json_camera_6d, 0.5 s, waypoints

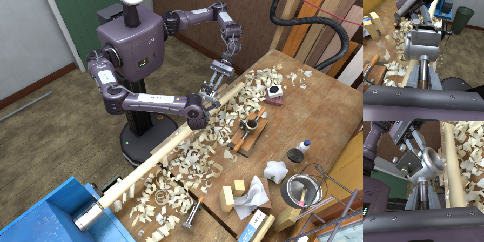R 86 -89 1070, 11 -43 90, 61 74 28, 19. L 157 -170 1135, -45 88 11, -82 -46 34, 19. Camera 1065, 0 -58 -81
{"right": {"position": [0.086, -0.089, 1.070], "rotation": [0.787, -0.512, -0.344, 0.607, 0.743, 0.282], "gripper": 0.019}, "left": {"position": [0.157, -0.170, 1.135], "rotation": [-0.347, -0.065, -0.936, -0.821, -0.462, 0.336], "gripper": 0.019}}

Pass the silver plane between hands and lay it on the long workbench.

{"right": {"position": [0.086, -0.091, 1.069], "rotation": [0.777, -0.510, -0.368, 0.618, 0.730, 0.293], "gripper": 0.044}, "left": {"position": [0.156, -0.170, 1.135], "rotation": [-0.346, -0.068, -0.936, -0.819, -0.465, 0.337], "gripper": 0.000}}
